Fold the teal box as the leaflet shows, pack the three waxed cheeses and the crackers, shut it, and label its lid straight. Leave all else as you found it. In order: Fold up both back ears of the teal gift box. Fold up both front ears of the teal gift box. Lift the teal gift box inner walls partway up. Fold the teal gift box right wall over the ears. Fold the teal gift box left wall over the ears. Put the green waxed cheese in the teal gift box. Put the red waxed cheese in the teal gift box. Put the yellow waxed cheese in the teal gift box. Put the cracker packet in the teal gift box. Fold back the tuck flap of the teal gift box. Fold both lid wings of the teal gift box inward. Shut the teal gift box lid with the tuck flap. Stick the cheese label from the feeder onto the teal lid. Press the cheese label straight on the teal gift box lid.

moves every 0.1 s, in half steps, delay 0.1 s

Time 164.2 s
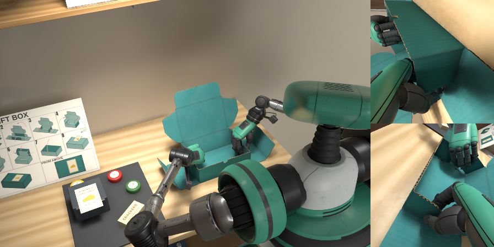C538 R549757528506599484408500461000t518542624i522554625m507554625r488545620l472550609e635708501 L493757517462571560410486460000t514458623i525452624m504446625r488448622l472450609e464711401

Lt506481491i495509495m501509495r500505498
L500502500t502493498i498503499m500503499r500502499
L498500500t500501500i501500500m500499500r500499500l500499500
L498498500t501501500i502499500m500499500l500498500
L498496502t501501500i501498500m500498500r500498500l500498500
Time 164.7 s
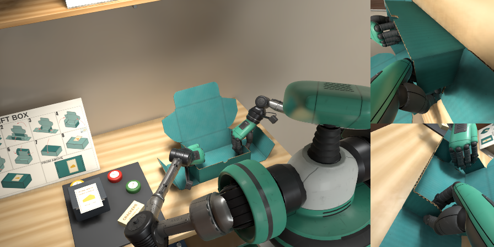C538 R549757528506599484408500461000t519542624i522554625m507554625r488545620l472550609e635708501 L493757517462571560410486460000t513459623i524451624m504445625r487447622l472450609e464711401

L498492504498500498500t501502500i501497500m500498500r500498500l500497500
L498486508496500496500t501507501i501491501m500494500r500492500l500491500
L498482508494498496500i499491501r500492500l500489500
L495482510494498496500i497492501
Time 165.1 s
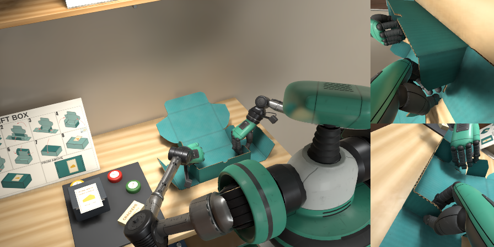C538 R549757528506599484408500461000t519542624i522554625m507554625r488545620l472550609e635708501 L493755518463572559409486460003t514462623i525447624m504442625r487444622l472445609e464710402

L496484508494498496500t500502500l500495500
L496484508494500496500t500502500i498498500
Li498499500
hold
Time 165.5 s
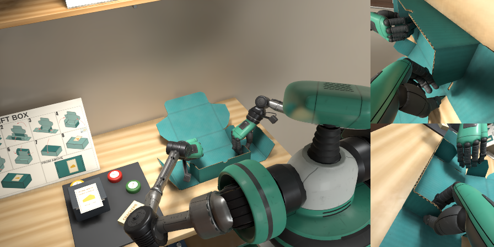C538 R549757528506599484408500461000t519542624i522554625m507554625r488545620l472550609e635708501 L492752519465576555409488460013t515467624i522439625m504439625r487438622l472436609e464709404

L500500500
hold
L498498504t500501500i500499500m500499500r500499500l501499500
L493496512490498493500
L489492521481496485500
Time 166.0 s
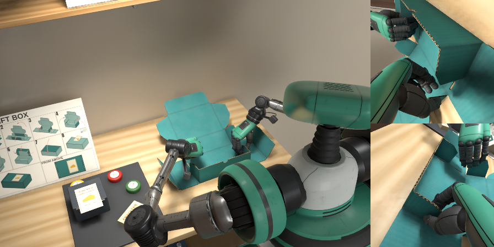C538 R549757528506599484408500461000t519542624i522554625m507554625r488545620l472550609e635708501 L492751520465576555409488460015t515468624i521438625m504438625r487438622l472436609e464709405

L489486525477496481500
L489486525477498481500
L489486525477498481500
L489488525477498483500
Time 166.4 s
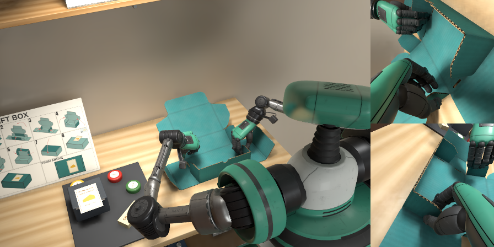C538 R549757528506599484408500461000t519542624i522554625m507554625r488545620l472550609e635708501 L490749524474587542409493459016t515469624i521438625m504438625r487437622l473435609e466708413

Rt502527487i498487494 L493492518487498489500
L498496508494500496500
hold
L500500500
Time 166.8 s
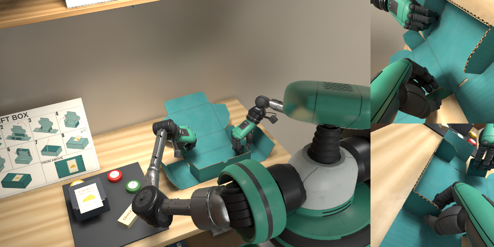C538 R549757528506599484408500461000t519542624i522554625m507553625r488545620l472550609e635708501 L489748527481593533409496459016t515469624i521438625m504438625r487437622l473435609e468706421

Lt500498500i500502500m500503500r500503500l500502500
Lt500496500i500504500m500505500r500506500l500504500
Li500504500m500505500l500505500
Lt500497500i500505500m500505500r500506500l500505500
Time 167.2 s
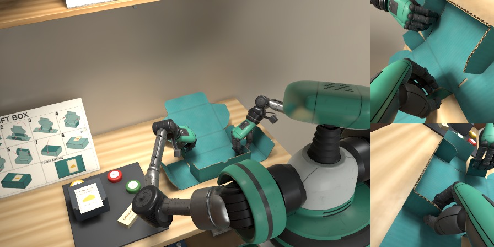C538 R549757528506599484408500461000t519542624i522554625m507553625r488545620l472550609e635708501 L489748526481593533409496459012t515467624i521440625m504440625r487440622l473437609e468706421

Lt500497500i500505500m500505500r500506500l500505500
Lt500497500i500505500m500505500r500506500l500505500
Lt500496500i500505500m500505500l500505500
Lt500499500m500501500l500504500
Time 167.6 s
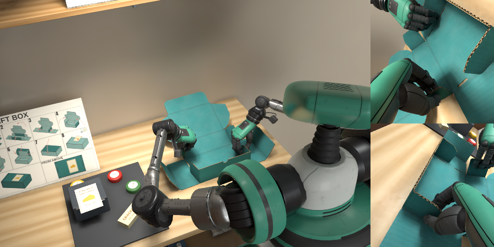C538 R549757528506599484408500461000t519542624i522554625m507553625r488545620l472550609e635708501 L489748526481593533409496459002t515463624i521446625m504447626r487447622l472444609e468706421

Lt501489496i500505497m500503498r500503499l500505500
Lt503477490i499510495m501505496r501504498
Lt504469485i499514493m501508495r501505498
Lt504471486
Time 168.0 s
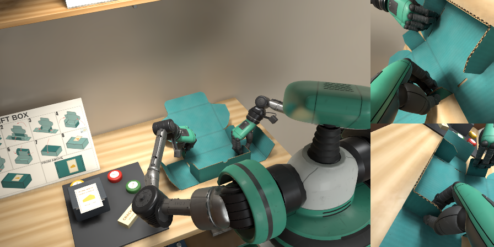C538 R549757528506599484408500461000t519542624i522554625m507553625r488545620l472550609e635708501 L489748526481593533409496459000t515461624i521448625m504448625r487449622l472450609e468706421

Li498515493m500509496r501506497
hold
hold
L500504496506500504500r501505498
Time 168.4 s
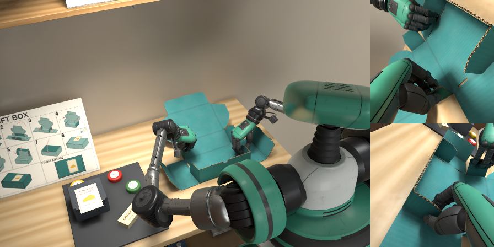C538 R549757528506599484408500461000t519542624i522554625m507553625r488545620l472550609e635708501 L489748527481593533409496460000t516461624i524449625m503449625r487449622l472450609e468706421

L502508494514500509500
L505512488519500513500
L507512484519500517500
L507514482519502517500
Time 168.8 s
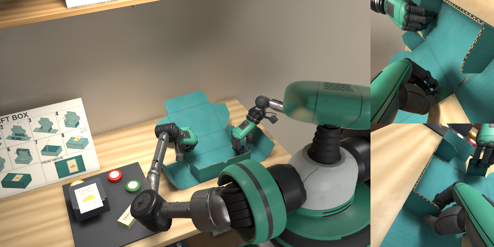C538 R549757528506599484408500461000t519542624i522554625m507553625r488545620l472550609e635708501 L490748526477588540409494459000t516461624i524449625m503449625r488449622l472450609e467708416

L507516484521502517500
L507518482519502517500e488502461
L507522480517502517500
L505524482515504517500
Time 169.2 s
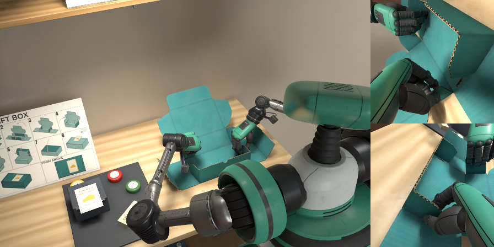C538 R549757528506599484408500461000t519542624i522554625m507553625r488545620l472550609e635708501 L491749523467578553409489459000t516461624i524449625m503449625r488451622l472450609e465708408

L505526482513504515500t503471485i496516492
L505528484508502508500
L505528484
L503528486t505471486i502515493
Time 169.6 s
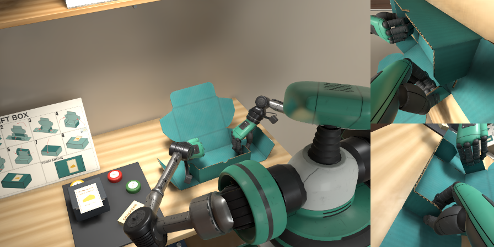C538 R549757528506599484408500461000t519542624i522554625m507553625r488545620l472550609e635708501 L493751520461568562410485460000t514461623i518448624m503450625r488451621l472450609e464709403

L501528488
L501532488498500500500
L499534490500500498500
L499534490
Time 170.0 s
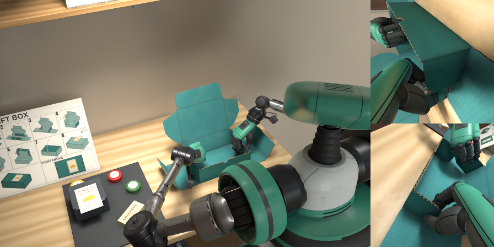C538 R549757528506599484408500461000t519542624i522554625m507553625r488545620l472550609e635708501 L494754517461567562410485460000t513461623i517448624m503450624r488452621l472450609e464710400

L496532492500498498500
L496526496
L494520500r500501499
Rt503527487
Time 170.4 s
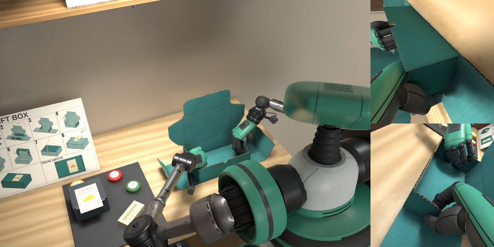C538 R549757528506599484408500461000t519542624i522554625m507553625r488545620l472550609e635708501 L495757515461566564410486459000t514461623i517448624m503450624r488452621l472450609e464711398

hold
hold
L496520502500500498500t505473487m502507497r500501500
L496528500504500496500t505474488m502506497
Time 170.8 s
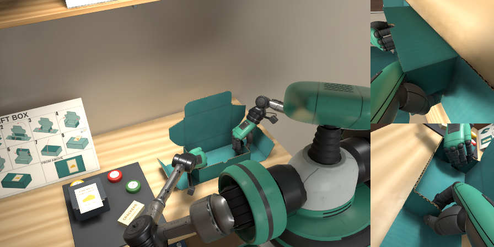C538 R549757528506599484408500461000t519542624i522554625m507553625r488545620l472550609e635708501 L495758515461567564410486460000t514460623i517448624m503450624r488451620l472450609e464711398

L496534500506500496500t504475489i503515494
L498538498506498496500t504476489i503513495r501502499
L498536498
L498536498498500498500m500506497
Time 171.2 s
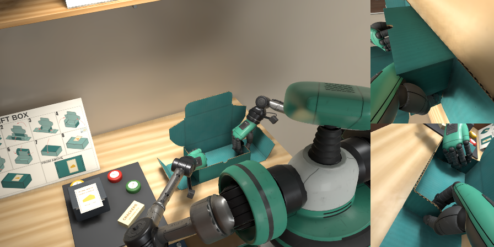C538 R549757528506599484408500461000t519542624i522554625m507553625r488545620l472550609e635708501 L495758515463563568409491459000t514461623i520448625m505449624r488451621l472450609e464711396

Lt505476490
Li500512494r500501499
R498506502t503521491i498490496m498489494 Lt505477490
R498502500500498498500t501507498i499497499m499496499 L496534498i499512495
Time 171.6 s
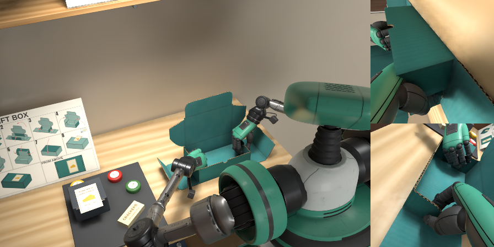C538 R549757528506599484408500461000t519542624i522554625m507553625r488545620l472550609e635708501 L495759515463564567409492459000t513461623i521448625m505450624r488451621l472450609e464711396

R496494500t500499500i500501500m501500500r500501500l500501500
R494486502500498500500t500499500i501501500m502501500r500502500l500502500
R494472502502498502500t500499500i501502500m501502500r500503500l500503500
R500444504510498505500t500499500i500502500m501503500r500503500l500503500e520476509
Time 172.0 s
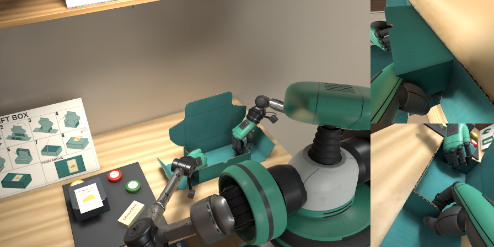C538 R549755527507599485408500460001t518539625i522555625m507554626r488545620l472551609e635708501 L495759515464565567409492459000t512461623i521448625m505450624r488451620l472450609e464711396

R508418508518498507500t500495500i500505500m500506500r500508501l500505500
R525414515521500511500t498489499i500510500m499510499r500516502l499514500
R545430525521500513500i499508500m498508499r500513501l500513500
R572458538517500515500t498494500m498505500r500509500
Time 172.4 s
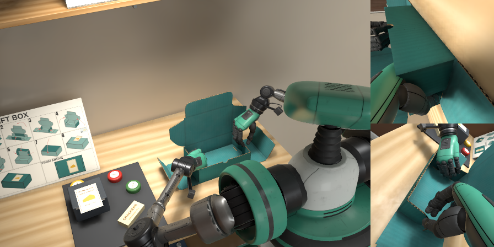C538 R551741529502600496409500459013t518534625i522561625m507561625r488555621l472559609e642703503 L495759515464565567409492459000t512461623i521448625m505450624r488451620l472450609e464711396

R591480547513500517500r499506500l501504500
R605494552509502519500t499499500m499501500
R605500550505502518500t499500500
R597520548501500518500
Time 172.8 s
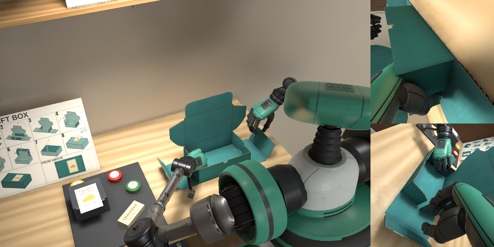C538 R568735538489599506409493460023t516527624i521566625m505566625r487566621l472568609e658700498 L495759515464565567409492459000t512461623i521448625m505450624r488451620l472450609e464711396

R582542541495500520500e542502472
R549564527491500526500e521518477
R517578515486500529500e499534482
R480576499484500531500
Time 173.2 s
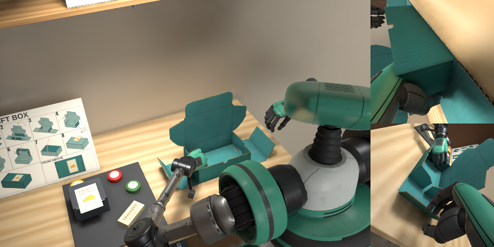C538 R584741545474596504411478460024t515527624i521566625m504566625r487567621l473568609e668701492 L495759515464565567409492459000t512461623i521448625m505450624r488451620l472450609e464711396

R458562492484500533500
R445546483486500535500
R441546479484498531500
R439552477485498523500i500501500m500504503
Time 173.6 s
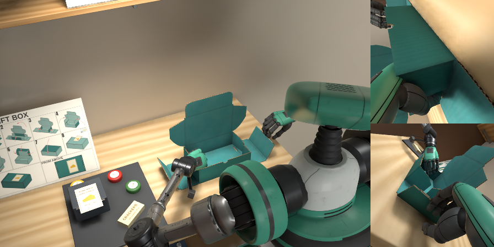C538 R578750544449586495420451464022t515527624i521565625m504563623r487567621l473568609e663710489 L496759515463564567409491459000t512462623i521448625m505450624r488451620l472450609e464711396

R441534485487498519500
R459512488493500516500
R467506488495500512500
R471504490496500506500i500505502
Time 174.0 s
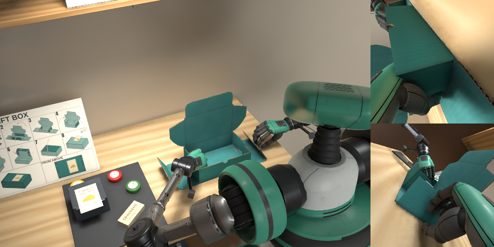C538 R568756539437576487430436468022t515528624i521562624m504567626r487567621l473569609e656719487 L495759515464565567409492459000t512461623i521448625m505450624r488451620l472450609e464711396

R470504492498500504500t500499500m500499500
R480504495i500505501
Ri500504501
Rt500502500
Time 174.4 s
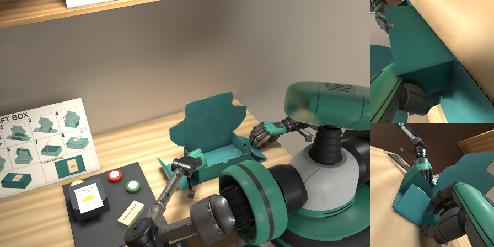C538 R564756537433573487432433469026t515525624i521566626m504566626r487567621l473569609e654720487 L496759515464565567409492459000t512462623i521448625m505450624r488451620l472450609e464711396

hold
Rt501503500
R490506499i500501500
R490498499t501504500
R490488499i500500499
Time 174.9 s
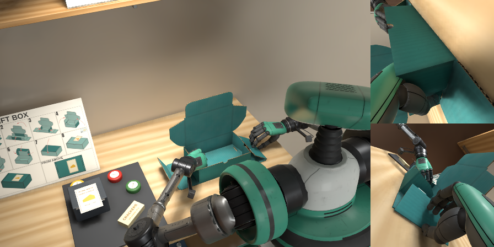C538 R564756537434574487432433469027t515525624i521568626m504566626r487567621l473569609e654720487 L496759515464565567409492459000t512462623i521448625m505450624r488451620l472450609e464711396

R488478499e508490504
R486468497t501507499i501500500
R480462495t501509499
R474460493t501512498
